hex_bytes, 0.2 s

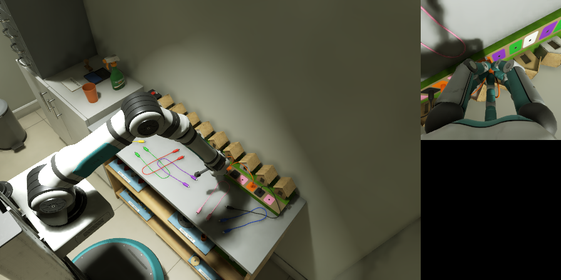R 104 1111 772, 15 86 49, 41 -51 76, 12, tips 0 -14 147, 13 -4 147, 9 11 147, -9 11 147, -13 -4 147. Base. Camera 1203, 4 77 64, 100 -6 0

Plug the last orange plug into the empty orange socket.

7AA8A39207BF7BA739FFF8008008008008008007F27F3800800800800800800800800800800
